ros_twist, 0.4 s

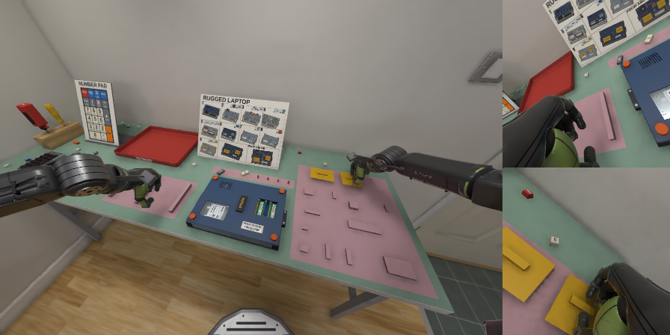R 614 -442 796, -1 1 -100, 97 -23 -1, 11, tips 18 28 106, 18 65 108, 6 43 74, -10 40 66, -21 39 59. L 430 299 906, -1 1 -100, -100 -1 1, 15, tips 17 -25 107, 18 -68 108, 6 -44 74, -10 -40 66, -21 -39 60. Base. Head 0 42. Camera 106 0 1322, 74 0 -67, 0 -100 0

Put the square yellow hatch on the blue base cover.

right_twist: {linear: {x: 0.000, y: -0.001, z: -0.019}, angular: {x: 0.00, y: 0.00, z: 0.00}}
right_gripper: {position: 0.009}
right_thumb: {thumb_x: 0.000, thumb_y: 0.006, thumb_z: 0.000}
right_index: {index_x: 0.000, index_y: -0.004, index_z: 0.000}
right_middle: {middle_x: 0.000, middle_y: 0.000, middle_z: 0.000}
right_ring: {ring_x: 0.000, ring_y: 0.000, ring_z: 0.000}
right_little: {little_x: 0.000, little_y: 0.000, little_z: 0.000}
left_twist: {linear: {x: 0.000, y: 0.000, z: 0.000}, angular: {x: 0.00, y: 0.00, z: 0.00}}
left_gripper: {position: 0.016}
left_thumb: {thumb_x: 0.000, thumb_y: 0.000, thumb_z: 0.000}
left_index: {index_x: 0.000, index_y: 0.000, index_z: 0.000}
left_middle: {middle_x: 0.000, middle_y: 0.000, middle_z: 0.000}
left_ring: {ring_x: 0.000, ring_y: 0.000, ring_z: 0.000}
left_little: {little_x: 0.000, little_y: 0.000, little_z: 0.000}
cmd_vel: {linear: {x: 0.000, y: 0.000}, angular: {z: 0.000}}
head: {pan: 0.00, tilt: 0.00}
